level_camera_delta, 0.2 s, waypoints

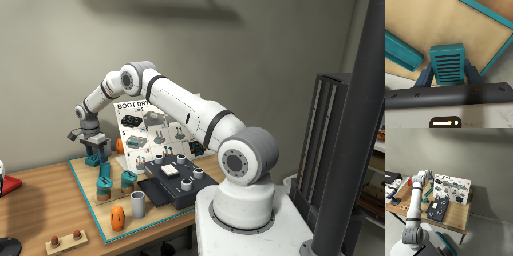R -395 546 1050, 5 99 9, -87 0 49, 56. Base. Camera 574, 1 35 94, 100 -3 0

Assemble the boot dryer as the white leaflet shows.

R504477489500497500488 B500500500
